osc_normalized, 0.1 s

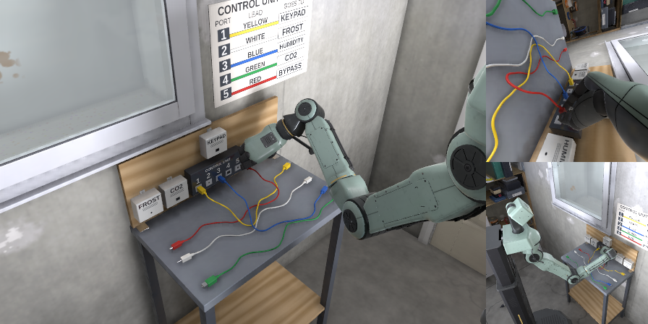R 719 178 96, 59 25 -77, -38 92 1, 0, tips 19 43 149, 21 70 150, 8 54 76, -13 52 67. Base. Camera -260 513 834, 78 -25 -58, -32 -95 -1

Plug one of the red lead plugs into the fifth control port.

[0.009, 0.007, -0.043, -0.008, -0.011, -0.011, 1.00, 0.000, 0.000, 0.000, 0.000, 0.000, 0.000, 0.000, 0.000, 0.000, 0.000, 0.000, 0.000, 0.000, 0.000, 0.000]
